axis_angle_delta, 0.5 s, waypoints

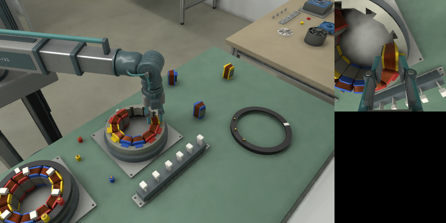R 587 364 90, 0 0 -100, 50 87 0, 29. Base. Camera 1066 -15 767, -51 47 -73, 69 73 -1

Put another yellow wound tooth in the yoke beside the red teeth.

position: 0.0 0.0 -0.3; gripper: 4.1
base: 0.0 0.0 0.0
